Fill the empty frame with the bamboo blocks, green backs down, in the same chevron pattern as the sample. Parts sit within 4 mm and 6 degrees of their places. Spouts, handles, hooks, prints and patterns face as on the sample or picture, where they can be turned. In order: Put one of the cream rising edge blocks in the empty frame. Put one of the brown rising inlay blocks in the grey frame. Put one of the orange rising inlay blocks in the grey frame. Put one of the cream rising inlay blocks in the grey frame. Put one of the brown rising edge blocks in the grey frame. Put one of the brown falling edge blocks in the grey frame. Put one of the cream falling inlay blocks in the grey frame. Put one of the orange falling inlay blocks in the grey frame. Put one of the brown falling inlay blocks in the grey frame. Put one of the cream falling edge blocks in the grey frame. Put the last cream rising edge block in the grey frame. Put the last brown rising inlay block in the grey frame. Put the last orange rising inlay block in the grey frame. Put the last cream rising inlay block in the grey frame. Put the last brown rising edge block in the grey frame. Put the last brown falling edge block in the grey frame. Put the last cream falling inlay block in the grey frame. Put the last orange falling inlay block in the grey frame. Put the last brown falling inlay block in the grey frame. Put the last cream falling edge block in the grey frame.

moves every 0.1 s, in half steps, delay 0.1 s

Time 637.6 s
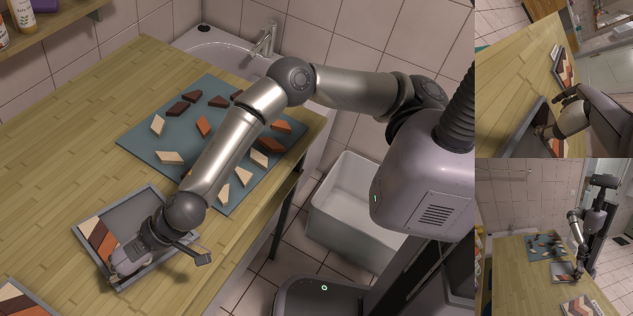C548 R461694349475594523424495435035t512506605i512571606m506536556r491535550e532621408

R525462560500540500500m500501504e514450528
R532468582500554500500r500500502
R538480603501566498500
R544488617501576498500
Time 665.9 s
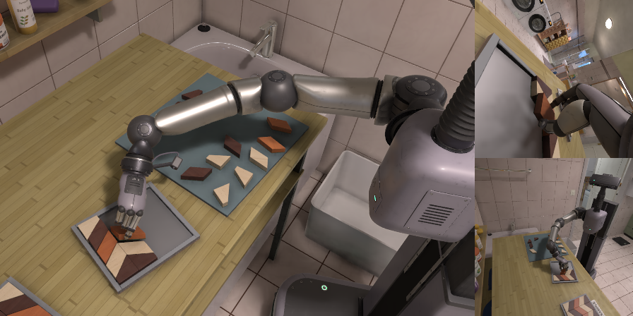C548 R458695372473591468513470405015t513519604i512556605m506538552r491536547e532650434

R497510495
hold
R497502495
hold
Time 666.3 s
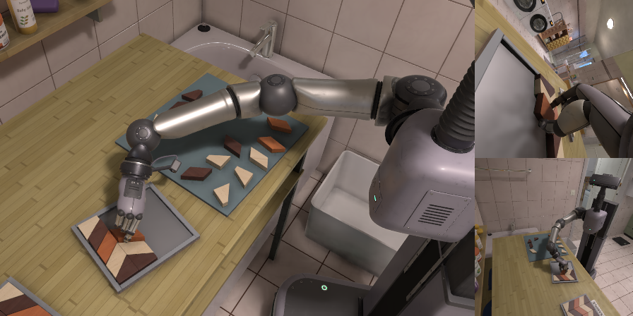C548 R457697372473591468513471405015t513519604i512556605m506538552r491536547e532651432

hold
Rt500513497
hold
hold
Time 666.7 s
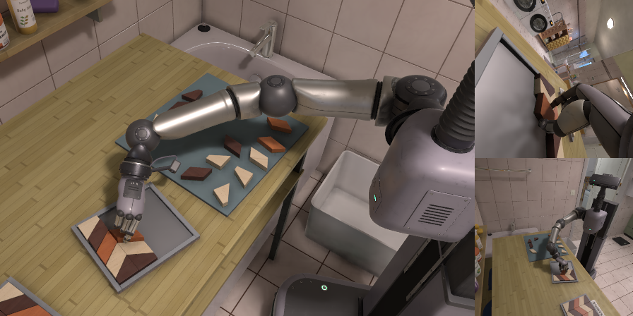C548 R457697371473591468513471405015t512519604i512556605m506538552r491536547e532651432

hold
hold
Rt500506499i501494499
Rt501500500i500499500
R501496496t500498500i500501500
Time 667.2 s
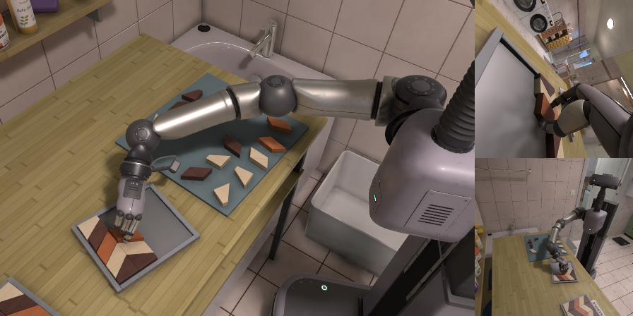C548 R457697371473591468513471405016t512519604i512557606m506538552r491536547e532651432

R501494496t500497500i500502500
R501488498t500497500i500504500
R502482501t500493500i500509500m500499502r500499502
R504470506501502498500i500510500m500499505r500498505
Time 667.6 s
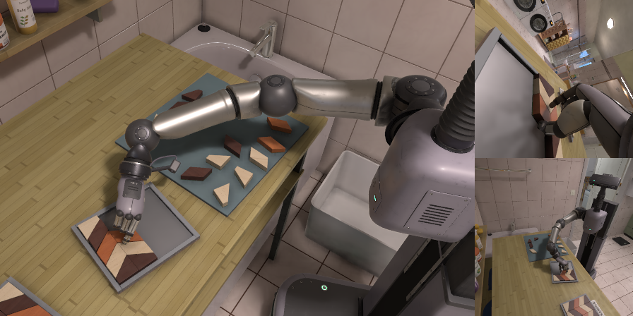C548 R457696371473591468513471405021t512515604i512560606m506538552r491536547e531650432

R510462509r500498505
R517456520502506494500m500500505r500499505e509478545
R528456532505512491500m500500505r500500504
R544464552507518485500r500500503
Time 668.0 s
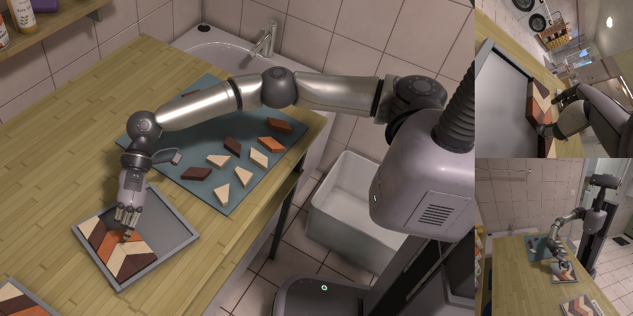C548 R458691373474592469511471405030t512510604i512568606m506537558r491534553e532648435

R559472570511524480500m500500503
R575482587510528476500
R583490600511534472500r500500501
R589494609510536470500e574454610
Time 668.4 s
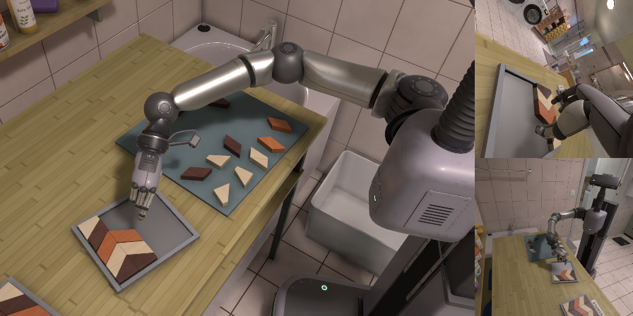C548 R469687386481596478494477403030t512510604i512568606m506537562r491534555e539640454

R592496612510536468500e581460602
R594498612507536465500e588466593
R594498612507536465500e591470584
R594498612505538466500e595474577
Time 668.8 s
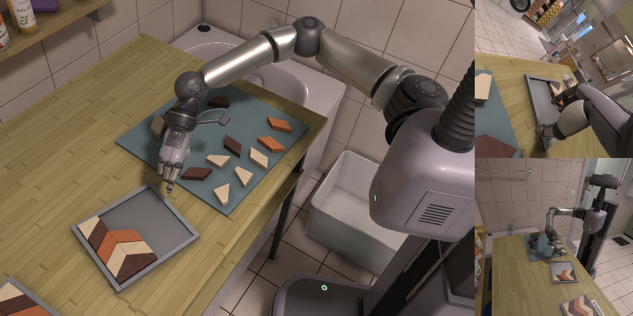C548 R481687402492598484474483405031t512510604i512568606m506537562r491534556e549635466

R592498612503538465500e599482570
R592502612501538465500e605494565
R590506611498536466500
R586512605498534468500
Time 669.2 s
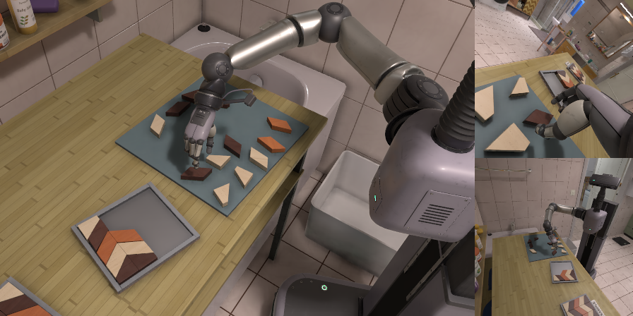C548 R495687419507599486453491412031t512510604i512568606m506537562r491534556e564632477

R578518597497530470500
R565524580497526476500
R551528563498520480500
R536528545499516485500
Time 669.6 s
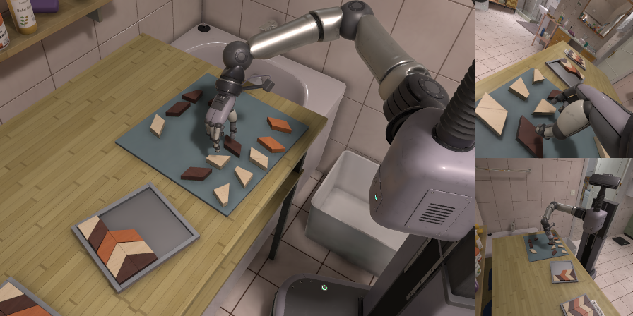C548 R507690434519596482439497421031t512510604i512568606m506537562r491534556e578633484

R524524529
R513516517500506494500
hold
hold
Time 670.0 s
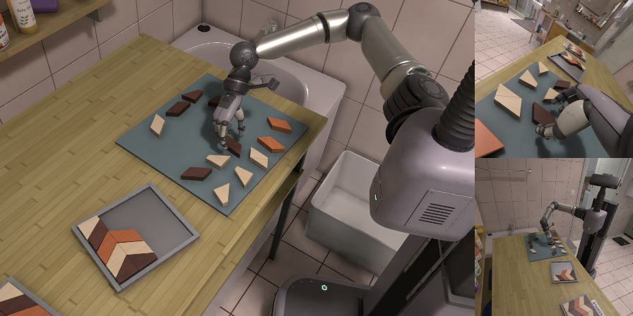C548 R511693439523595480435500424031t512510604i512568606m506537562r491534556e583635486

hold
R501498498
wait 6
R498510499t500505500i500495500
R496520499
R496524501t500505500i500494500
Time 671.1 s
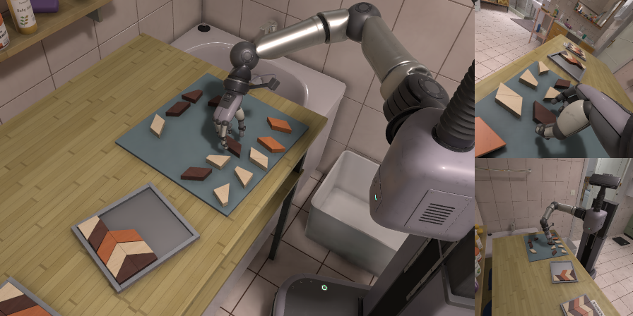C548 R511694439524595480434501425029t512511604i512567606m506537562r491534556e584635486

R498520499t500504500i500493500
Rt500504500i500493500
R501506498t500504500i500492500
Rt500504500i500492500
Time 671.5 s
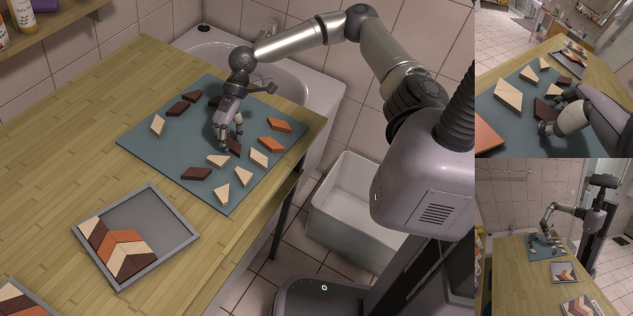C548 R511697439524595480434501425018t512517605i512558606m506537562r491534556e582636485

R501498498t500501500i500496499
R501490498t500504499i501494498r500500499
R501478498t501509498i502491497m500500498r500500498
R497464495500502500500t501513497i502488496m500500497r500500497
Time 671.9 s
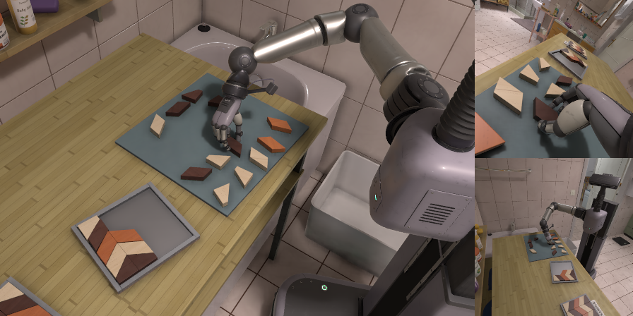C548 R511697439524595480434501425017t512517605i513555605m506537562r491534555e583636485

R494454492500506500500
R487452483500516500500t501513498m500500497r500500498
R477458474501528498500t501512498r500500498
R464468461503542497500m500500497r500500498
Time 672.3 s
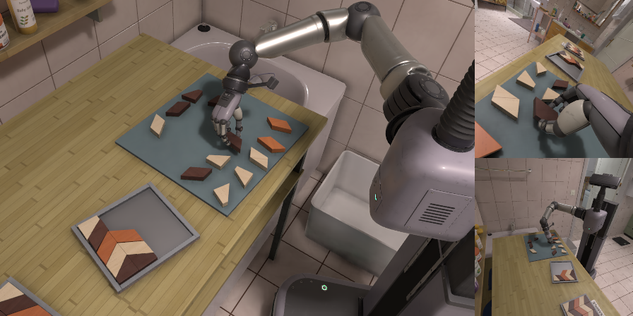C548 R510690438523595479431501427016t513518604i513554605m506537559r491534552e583634486

R451478449504556493500
R439488436507570492500m500500497r500500498e459470485
R432492425505580491500
R425496419505586491500
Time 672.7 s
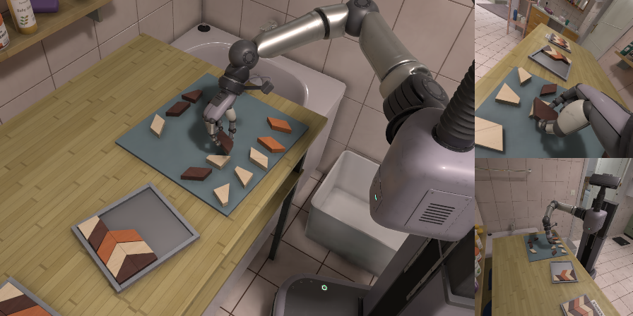C548 R502687431520595476413506450016t513518605i513554605m506537555r491534550e578629483

R424496417503590490500t501513497m500500498r500501498
R422498416501592490500
R422496416499592489500e396440418
R421496418497594489500e395454407
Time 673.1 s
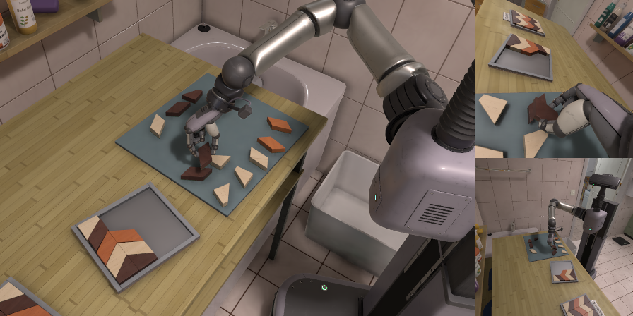C548 R490687418513595471401512494015t513518604i513555605m506537553r491535548e563619474

R421498418497594491500t501512498m500501499r500501499e397468397
R422498416497594491500e400478388
R423498414494594492500
R425498415492592491500
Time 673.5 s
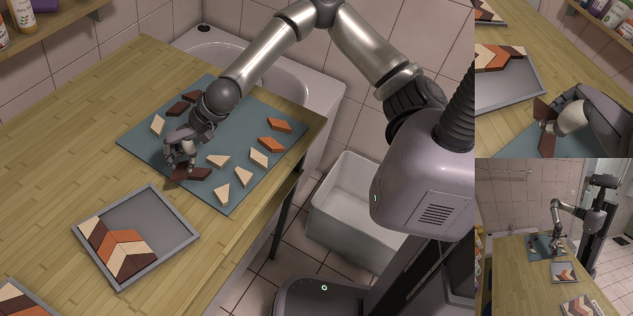C548 R480687408505594466408518535016t513518605i513555605m506538552r491536547e551615463

R425500415492592491500
R425498415492592493500
R426498415491590495500e437536358
R432500417490586497500
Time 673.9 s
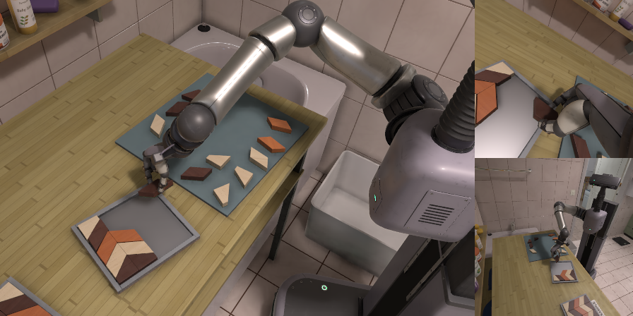C548 R466687394491593463440524576016t513518605i513555605m506538552r491536547e536617437

R440504426490578497500
R451512438490564497500
R461518452492552499500
R473522466494536500500
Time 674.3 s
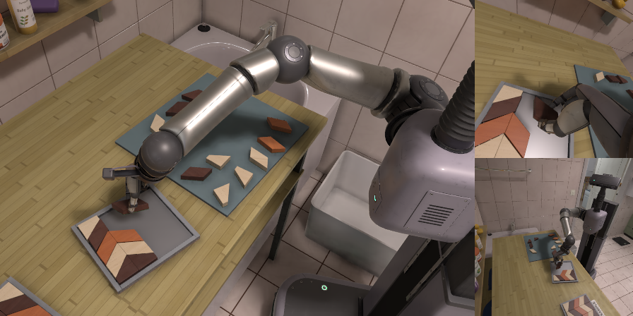C548 R457688384480591465472529591016t513518605i513555605m506538552r491536547e531623422

R482520477497524501500
R492514487499514502500
hold
hold
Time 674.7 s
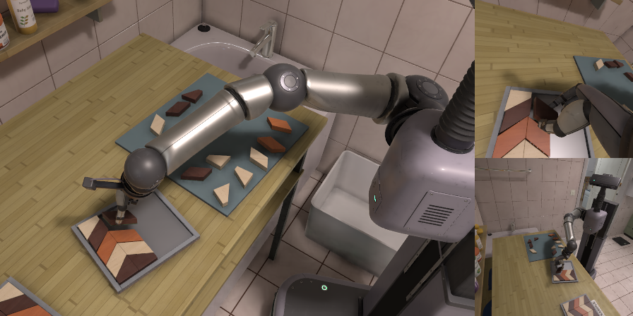C548 R453691379474591466487531594016t513518605i513555605m506538552r491536547e530629412

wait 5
R502498501
hold
hold
R501498504
R500502506499498502500
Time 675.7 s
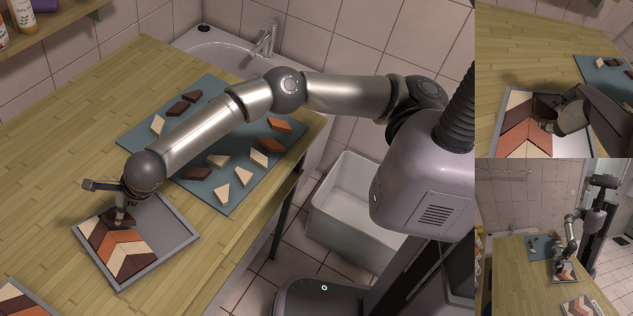C548 R453692379473590467488531594016t513518605i513555605m506538552r491536547e530630411

R500512506
R501522504
R500526500
R499524497
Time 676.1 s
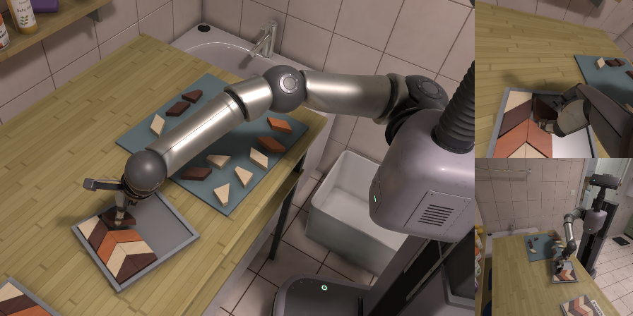C548 R452694380473590466487531594016t513518605i513555605m506538552r491536547e530631412

R495518496
R493510496
R495506496
R497502495
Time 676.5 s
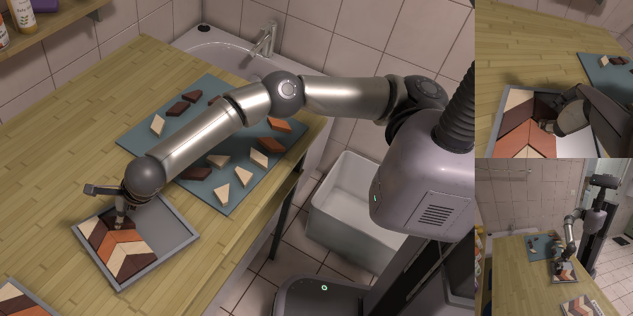C548 R452697380473590466487531594016t513518605i513555605m506538552r491536547e530633411

hold
hold
hold
hold
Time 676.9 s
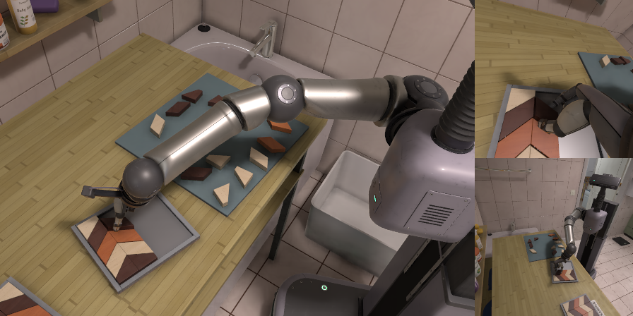C548 R451697379473590466487531594016t513518605i513555605m506538552r491536547e530634410

Rt501507499i501494499
R501496498t501500500i500499500
Rt500498500i500501500
R501494496t500497500i500502500
R503490499t500496500i500504500
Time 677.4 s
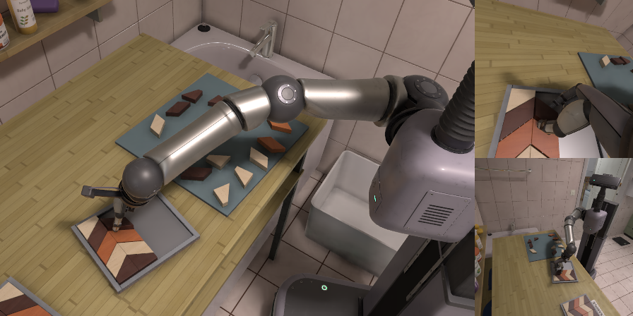C548 R451697379473590466487531594019t513516605i512556606m506538552r491536547e530634409

R502482501t500493500i500510500m500499502r500499502
R503470503500498500500t500486500i500517500m500498506r500499504
R505460504501494498500t500489500i500515500m500498506r500498505
R510456503501484498500t500494500m499499506r500499505e501470530
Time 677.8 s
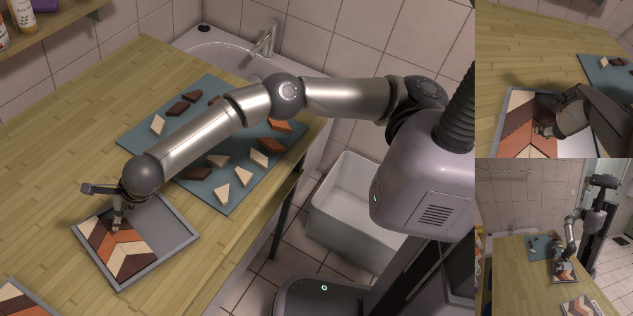C548 R451694379473590466487531594035t513506605i512570606m506536556r491535550e530632410

R515456505503472497500m499500504r500499504
R522464509505456497500m500501503r500500503
R528472511507442498500m500501502
R536482514508428496500
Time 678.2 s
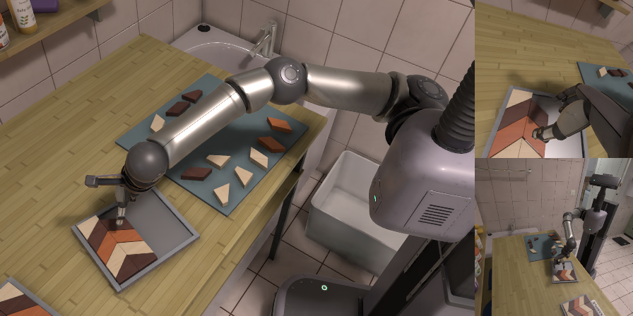C548 R453688380479591464473530592041t513503605i512575606m505536561r491534555e530627415

R539488515509418497500r500500501e515468585
R543494516511410497500e517476585
R546496515511408499500e519482584
R548496515511406499500e522486581
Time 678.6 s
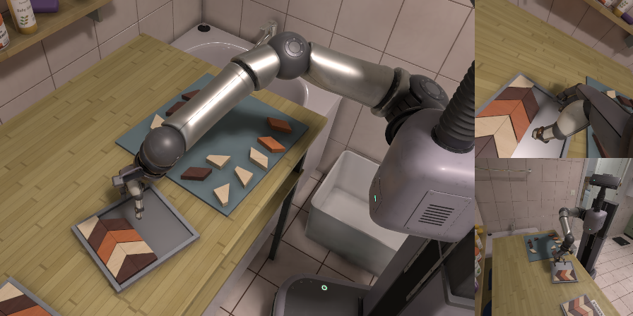C548 R459687383496593464438526574041t513503605i512575606m505537562r491534556e532621427

R548496513510406501500e524492577
R548498513511406504500e525496573
R546498513511406506500e524502569
R548498513511406506500e525504565
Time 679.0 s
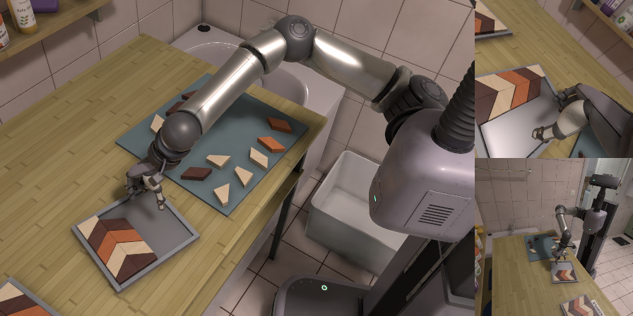C548 R467687385512595471410522537041t513503605i512575606m505537562r491534556e535620439

R548498513508408507500e524512562
R548498513508408507500e527516561
R548498513508406509500e525522559
R550498514507406511500e525526554
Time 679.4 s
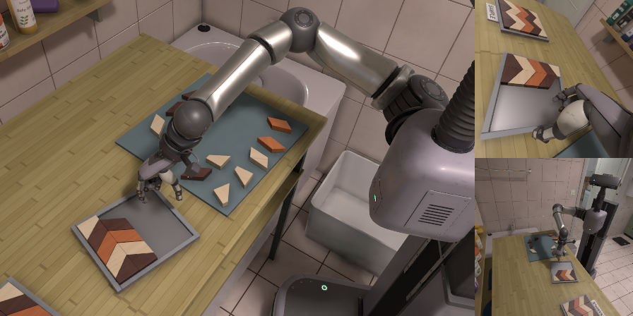C548 R475687388520597486403518485041t513503605i512575606m505537562r491534556e540621451

R551498512505406510500e525530552
R550498514503406511500e523536547
R551498512503406511500e522538543
R550498514500406513500
